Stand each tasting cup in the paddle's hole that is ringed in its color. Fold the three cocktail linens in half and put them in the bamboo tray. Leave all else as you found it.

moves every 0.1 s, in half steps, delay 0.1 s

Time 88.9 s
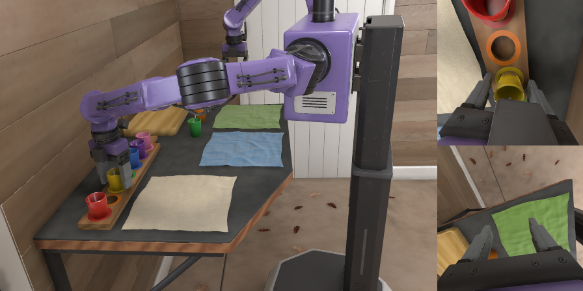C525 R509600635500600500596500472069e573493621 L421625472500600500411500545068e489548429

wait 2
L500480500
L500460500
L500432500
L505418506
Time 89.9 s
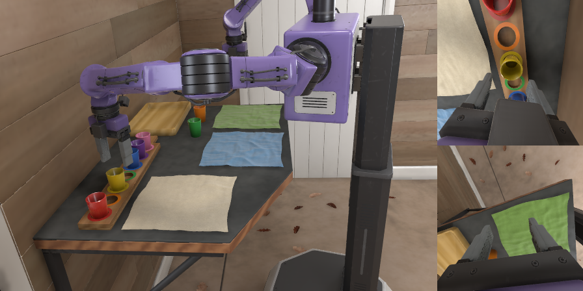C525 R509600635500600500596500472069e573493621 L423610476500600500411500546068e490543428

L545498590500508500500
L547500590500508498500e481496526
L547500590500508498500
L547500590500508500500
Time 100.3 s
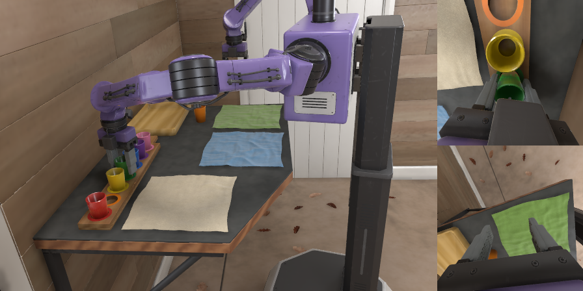C525 R509600635500600500596500472069e573493621 L422624488500600500407500537047e484547435

hold
hold
hold
L502500500500500500521
hold
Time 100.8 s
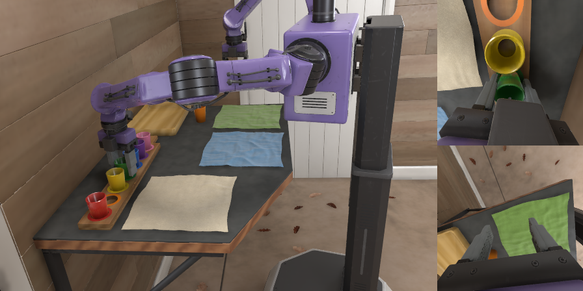C525 R509600635500600500596500472069e573493621 L422625488500600500407500537047e484547435

L500500500
hold
hold
hold
L500482500
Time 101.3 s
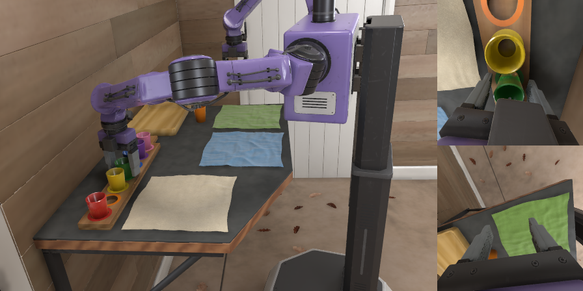C525 R509600635500600500596500472069e573493621 L422625488500600500407500537068e484548435

L502460500
L500430500
L505416506
L513428529500504500500
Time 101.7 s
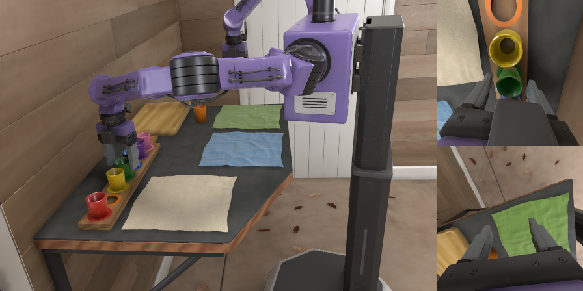C525 R509600635500600500596500472069e573493621 L422618488500600501407500537068e485545434

L526452558500508500500
L534476581500510498500
L537490591500510500500
L539498593500510500500
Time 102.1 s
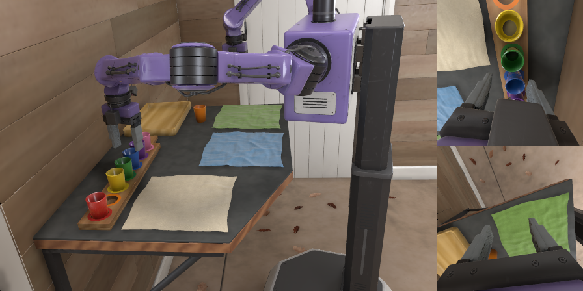C525 R509600635500600500596500472069e573493621 L427609498500600501409500541068e484541436

L541500592500510500500
L541500592500510500500
L542500594500510500500
L540500595500512500500
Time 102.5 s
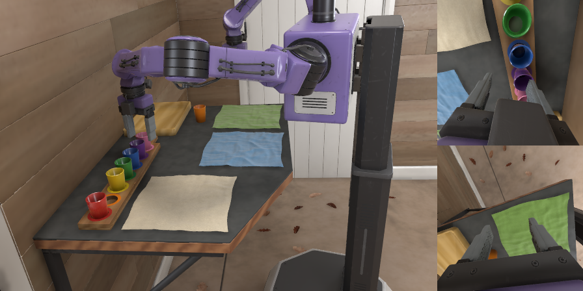C525 R509600635500600500596500472069e573493621 L434609514500600500411500546068e481539444

L540500595500512500500
L539500593500512500500
L541500592502510500500
L541500592502510500500e482506564
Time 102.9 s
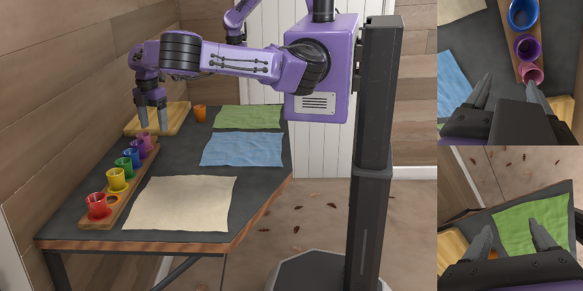C525 R509600635500600500596500472069e573493621 L441609530500600499415500552068e477538455

L540500595502510500500
L539500593500510500500
L539500593500510500500
L541498592500512500500
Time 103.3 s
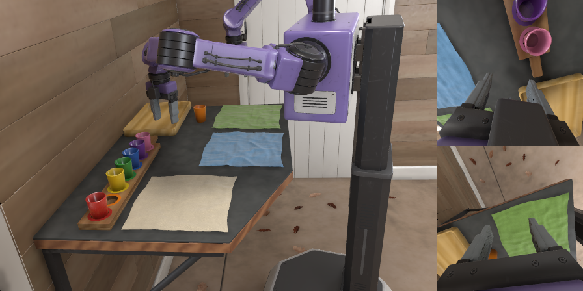C525 R509600635500600500596500472069e573493621 L447609545500600500418500557068e474538467

L541500592500512500500
L539500593502512500500
L540500595502510500500
L539500593502510500500
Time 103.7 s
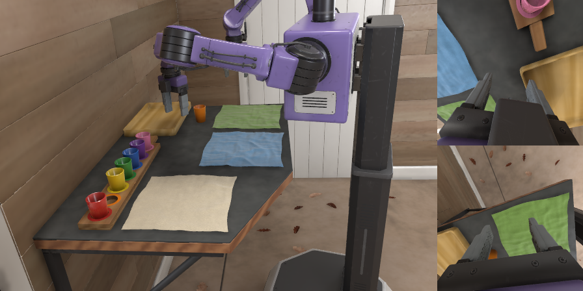C525 R509600635500600500596500472069e573493621 L455609563500600500422500563068e474539481

L541500592500510500500
L539498593500510500500
L540498595500510500500
L539500593502512502500
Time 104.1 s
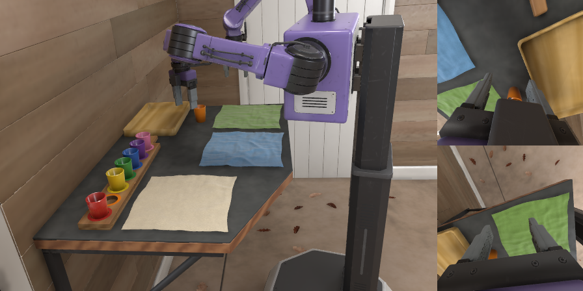C525 R509600635500600500596500472069e573493621 L462609579500600499426501568068e477540496

L541502590502512502500
L536512581502510502500
L531522569500506500500
L521532548500504500500
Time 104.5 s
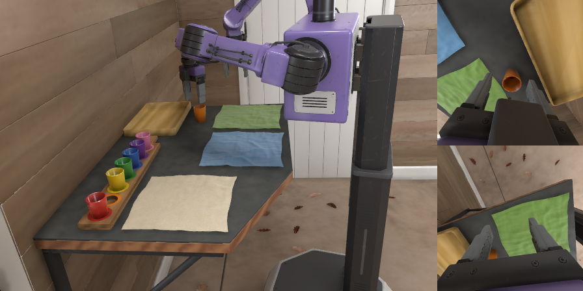C525 R509600635500600500596500472069e573493621 L469610595500600500431500572068e483543511

L511534527
L503524512
L500512502
L500502500
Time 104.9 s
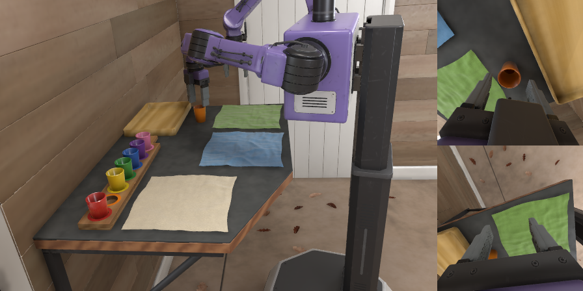C525 R509600635500600500596500472069e573493621 L471615600500600499432501573068e487547519

hold
hold
L500510498
L500520498
L500532496
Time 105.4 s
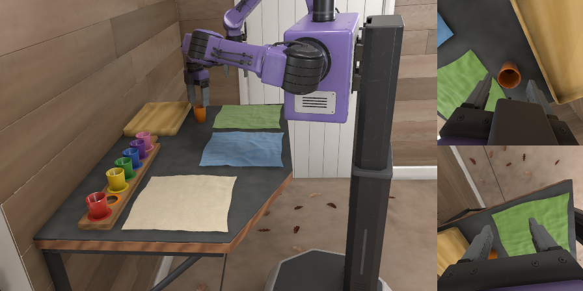C525 R509600635500600500596500472069e573493621 L471616600500600500432500573068e487547518

L500540496502500500500
L500544496
L500546496
L500538498
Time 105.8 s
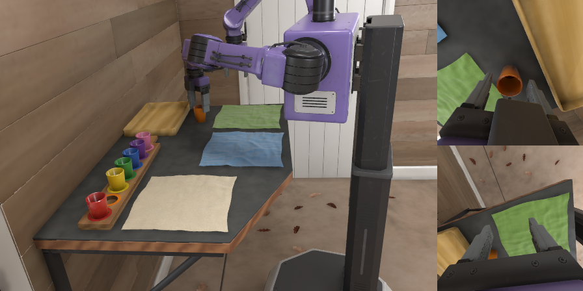C525 R509600635500600500596500472069e573493621 L471621599500600500432500573068e486551518

L500528498
hold
hold
hold
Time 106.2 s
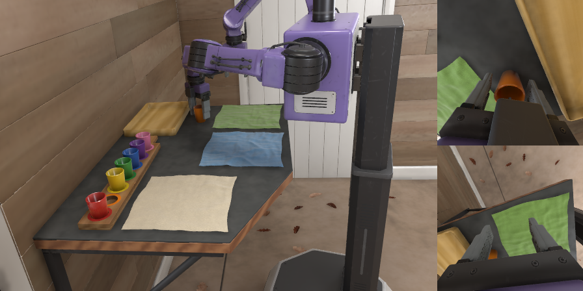C525 R509600635500600500596500472069e573493621 L471628599500600500432500573068e486554518

L500500500500500500496
hold
L500500500500500500496
hold
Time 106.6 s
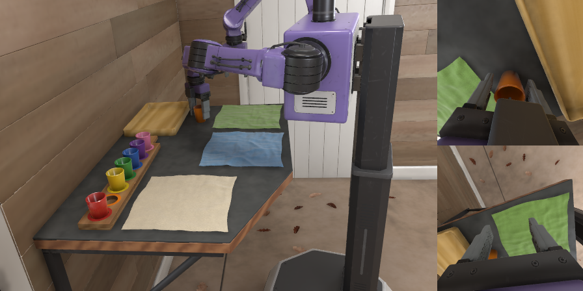C525 R509600635500600500596500472069e573493621 L471628599500600500432500573064e486554518

L500500500500500500496
hold
L500500500500500500496
hold
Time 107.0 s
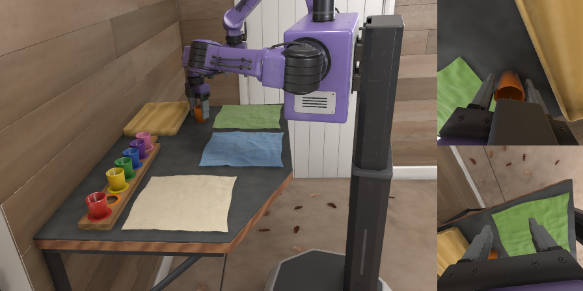C525 R509600635500600500596500472069e573493621 L471628599500600500432500573056e486554518

L500500500500500500496
hold
L502500498500500500496
hold
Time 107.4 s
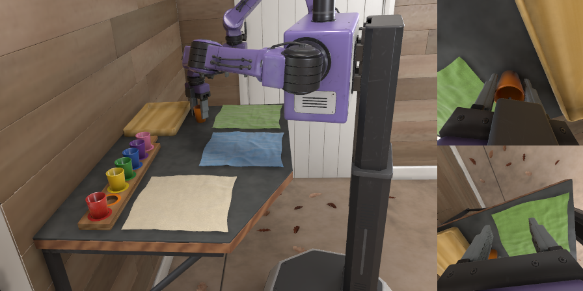C525 R509600635500600500596500472069e573493621 L471628599500600500432500573048e486554518

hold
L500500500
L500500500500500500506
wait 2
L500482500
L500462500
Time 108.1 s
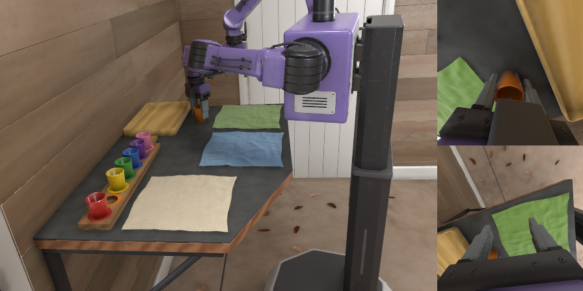C525 R509600635500600500596500472069e573493621 L471628599500600500432500573048e486554518

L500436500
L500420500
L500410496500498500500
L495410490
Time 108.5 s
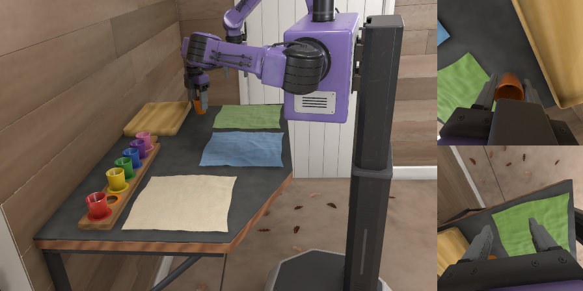C525 R509600635500600500596500472069e573493621 L471617599500600501432500573049e486549517

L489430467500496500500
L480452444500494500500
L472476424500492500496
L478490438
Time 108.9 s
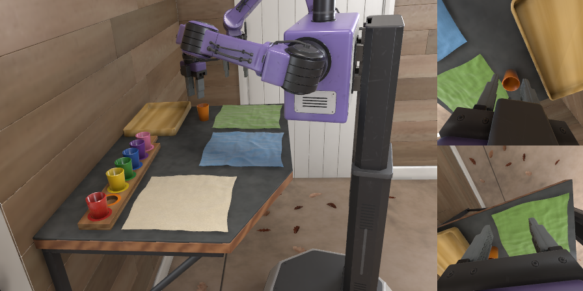C525 R509600635500600500596500472069e573493621 L469605593499600501430499571043e483541512

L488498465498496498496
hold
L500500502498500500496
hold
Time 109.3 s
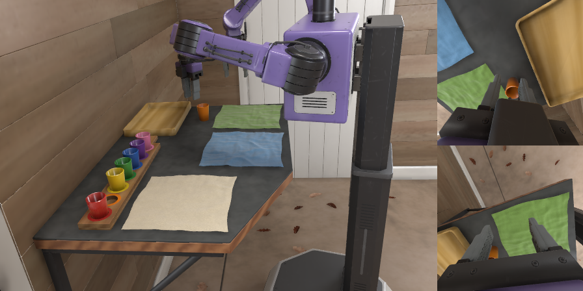C525 R509600635500600500596500472069e573493621 L466604586500600500428500569032e480539504

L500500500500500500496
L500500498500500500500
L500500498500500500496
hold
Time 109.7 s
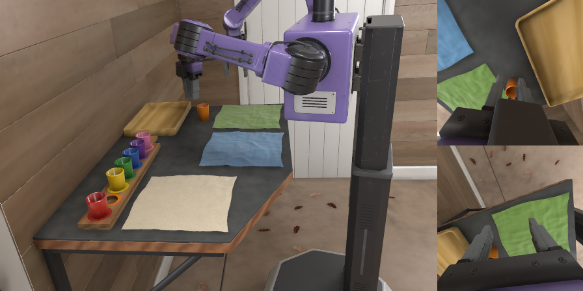C525 R509600635500600500596500472069e573493621 L466605587500600500428500570024e480539504

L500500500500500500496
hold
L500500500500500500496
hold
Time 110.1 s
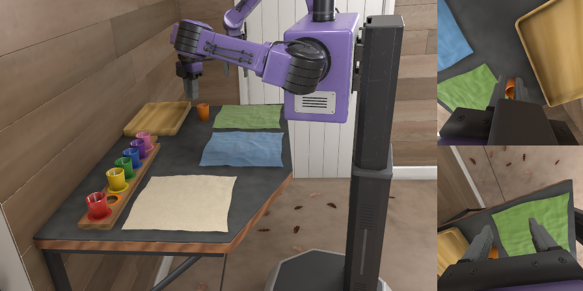C525 R509600635500600500596500472069e573493621 L466605587500600500428500570016e480539504

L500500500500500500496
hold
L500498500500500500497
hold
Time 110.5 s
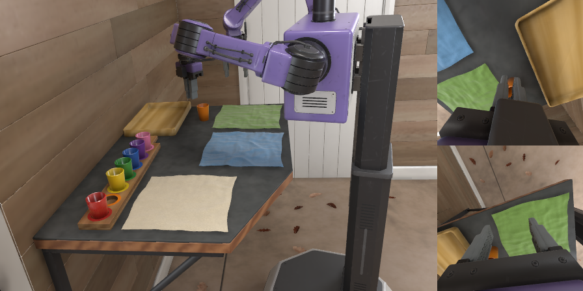C525 R509600635500600500596500472069e573493621 L466605587500600500428500570008e480539504

L500498500500500500497
hold
L500500500500500500540
L505502506500500500540
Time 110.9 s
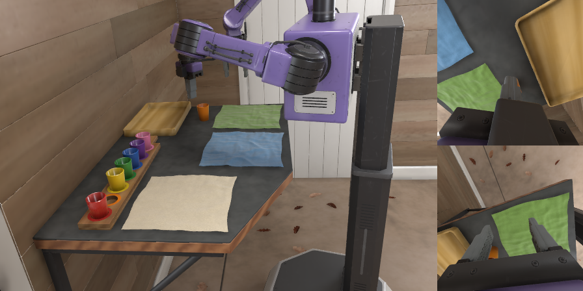C525 R509600635500600500596500472069e573493621 L466604587500600500428500570000e480539505

L508504515500500500540
L515508527500500500527
L520510538
L523514544500502500500
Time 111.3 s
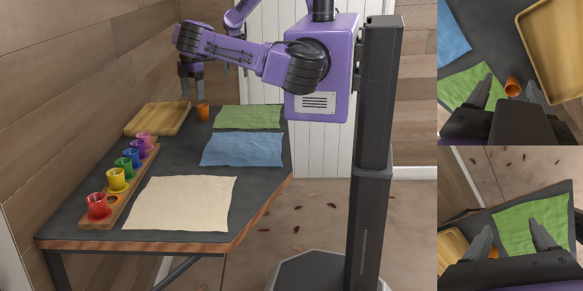C525 R509600635500600500596500472069e573493621 L468605590500600500428500570068e481539507

L523516546
L520520542
L518526538
L515532531
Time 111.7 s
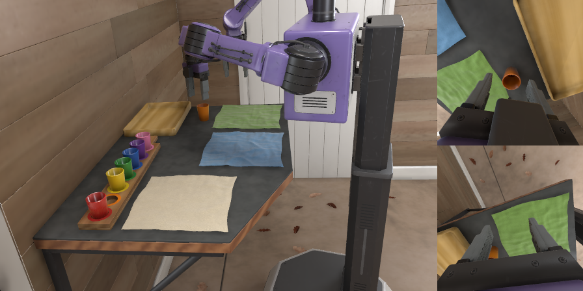C525 R509600635500600500596500472069e573493621 L471608597500600500429500570068e485542514

L512536523
L508530515
L505524512
L503514506
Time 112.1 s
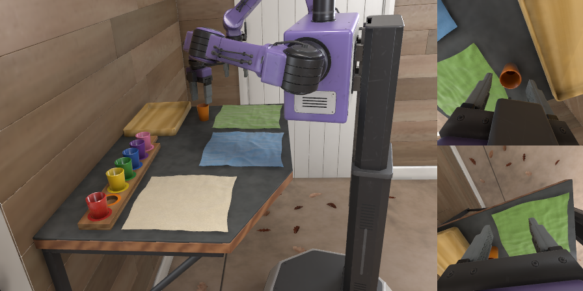C525 R509600635500600500596500472069e573493621 L473614601500600500429500570068e488546519

hold
L500502500
hold
hold
L500510500
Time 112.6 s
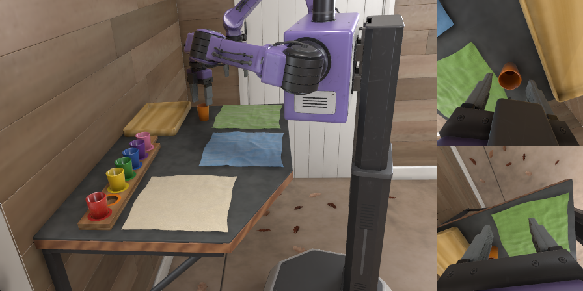C525 R509600635500600500596500472069e573493621 L474615602500600500429500570068e488548520

L500522500
L500536500
L500544500
L500550500
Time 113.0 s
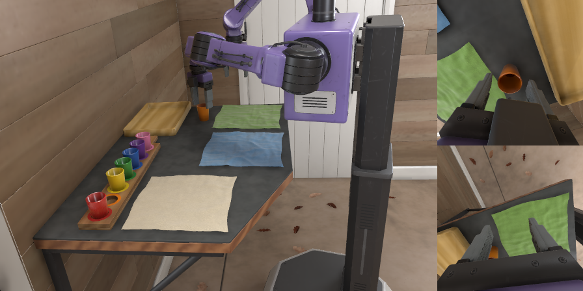C525 R509600635500600500596500472069e573493621 L474618602500600500429500570068e488549521

L500550498
L500542500
L500530500
L500516500
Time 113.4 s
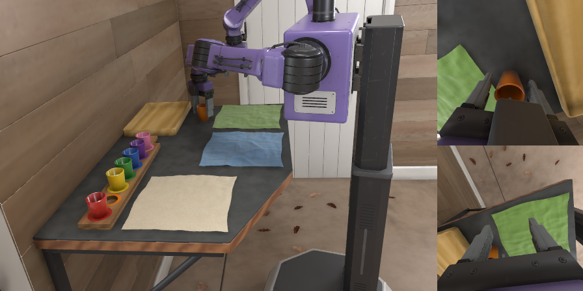C525 R509600635500600500596500472069e573493621 L474628602500600500429500570068e488554521

hold
hold
hold
L500500500500500498496
hold
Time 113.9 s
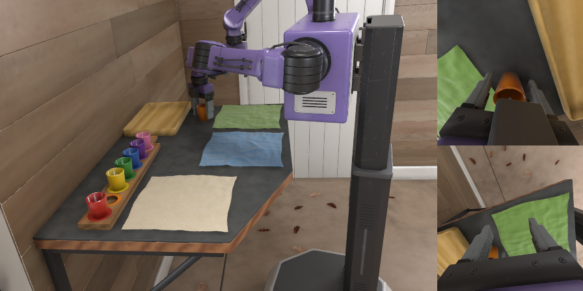C525 R509600635500600500596500472069e573493621 L474629602500600500429500570068e489555521

L500500500500500500496
hold
L500500500500500500496
hold
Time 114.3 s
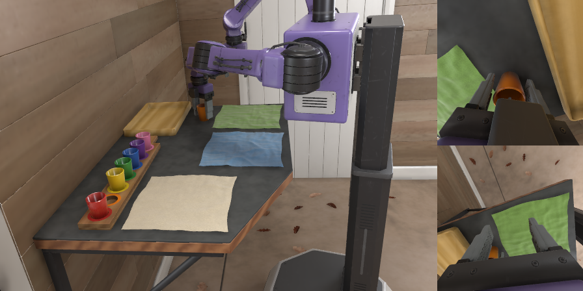C525 R509600635500600500596500472069e573493621 L474629602500600500429500570060e489555522

L502500500500502500496
hold
L500498500500500500496
hold
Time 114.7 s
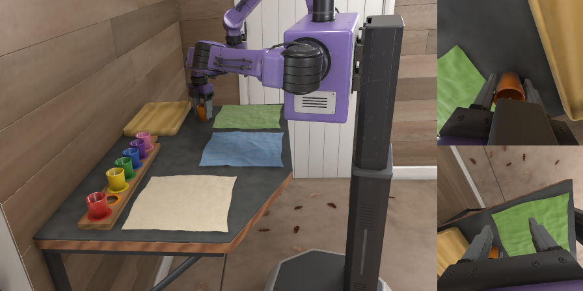C525 R509600635500600500596500472069e573493621 L474629602500600500429500571052e489555522

L500500498500500500496
hold
hold
L500500500
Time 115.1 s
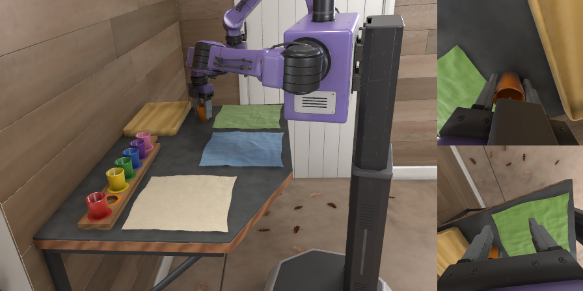C525 R509600635500600500596500472069e573493621 L474629602500600500429500571048e489555521

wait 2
L499484494
L498470484500498500500
L492462463502496500500
L488466443
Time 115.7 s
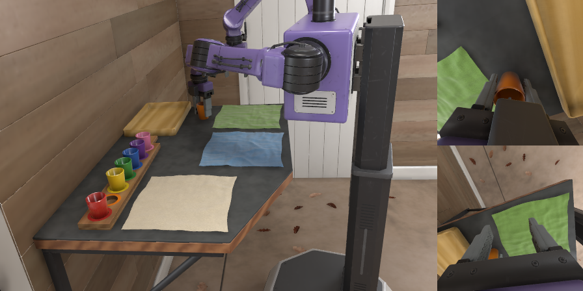C525 R509600635500600500596500472069e573493621 L473626601500600500429500570048e488554520

L484478425500494500500
L484488419498494498500
L481496415498492498500
L481496415500492498500
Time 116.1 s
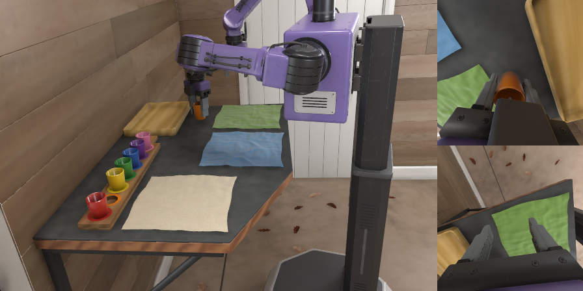C525 R509600635500600500596500472069e573493621 L471623588500600500427500568048e480548508

L481498415500494500500
L483498415500494500500
L481498415498494500500
L482496417498492500500
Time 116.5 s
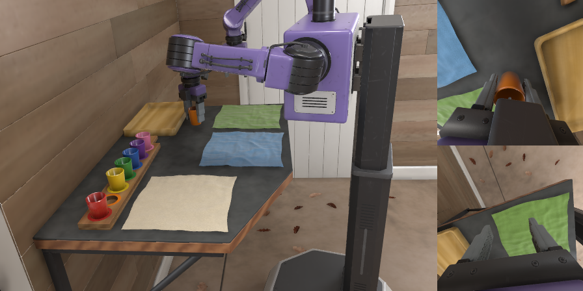C525 R509600635500600500596500472069e573493621 L468622574500600501424499565048e475546494

L482498417498492500500
L482498417
L481498415500494498500
L481498415500494498500
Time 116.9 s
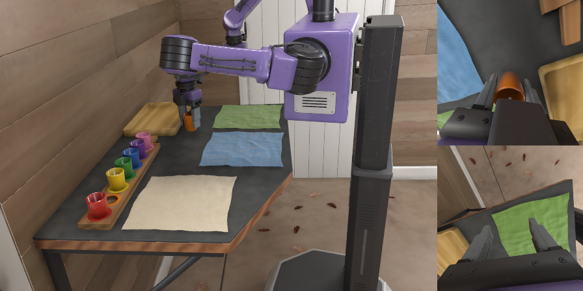C525 R509600635500600500596500472069e573493621 L465622561499600501422499562048e473544480

L483498415500492498500
L482498417498492500500
L482498417498492500500
L482498417498494500500
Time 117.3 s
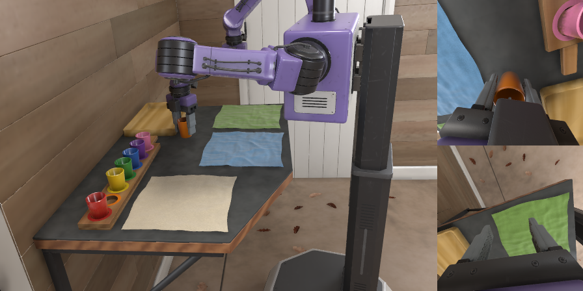C525 R509600635500600500596500472069e573493621 L461621544500600501419500558048e473543466

L482496417500494500500
L484498417500494500500
L484498417500492500500
L482498417498494500500
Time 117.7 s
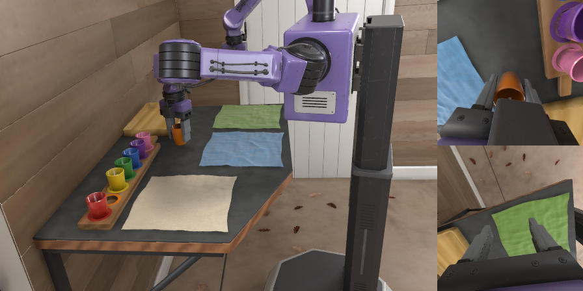C525 R509600635500600500596500472069e573493621 L458621530500600501417499555048e476542453

L482498417498494500500
L482496417498494500500
L484498417500492498500
L482496417500492498500
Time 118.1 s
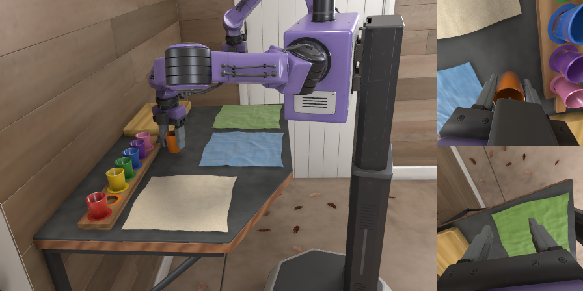C525 R509600635500600500596500472069e573493621 L455621516500600501415499552048e481542441

L480496418500494500500
L478492420498494500500
L474488422498492500500
L470482423498492500500
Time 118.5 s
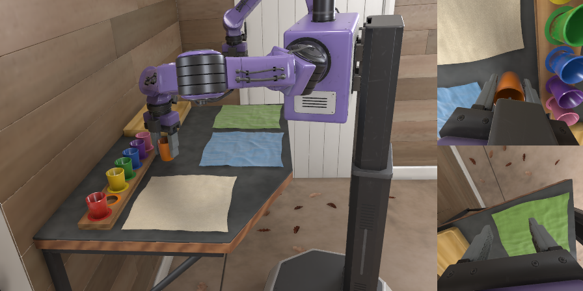C525 R509600635500600500596500472069e573493621 L451620501500600501412500548048e488544430

L464478425498492500500
L465478427498492500500
L463476427500492500500
L463476427500492500500
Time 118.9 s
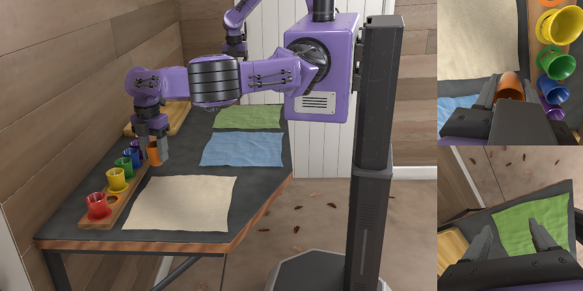C525 R509600635500600500596500472069e573493621 L445616488500600500410500544048e494545423

L463476427500492500500
L463476429498492500500
L463476427498492500500
L463476427498492500500
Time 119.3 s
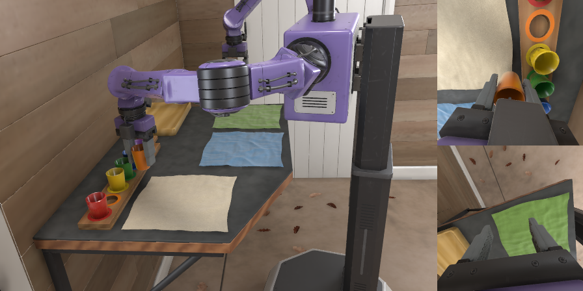C525 R509600635500600500596500472069e573493621 L438612475500600501408500539048e499547419

L457476430500492500500
L451480437500492500500
L440486446
L435498454498494500500e472494523
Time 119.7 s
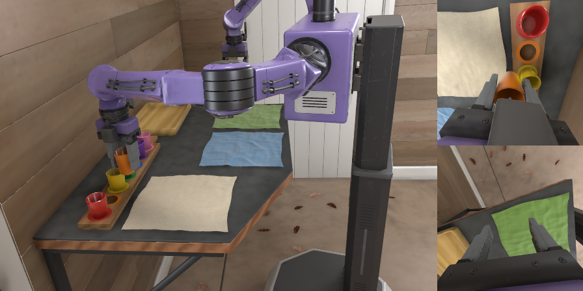C525 R509600635500600500596500472069e573493621 L431608463500600501406500535048e501547417

L436518466498494500500
L445540475
L464556485
L483562494
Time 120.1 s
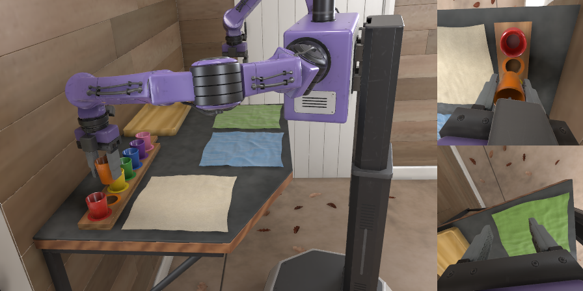C525 R509600635500600500596500472069e573493621 L420612458501600500405501532048e496546421

L496556498
L500542500
L500524500
hold
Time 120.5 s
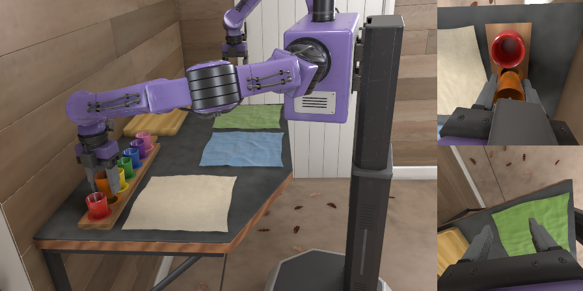C525 R509600635500600500596500472069e573493621 L419621457501600500405500532048e493548423

hold
hold
L502502500
L502504500
L502508500
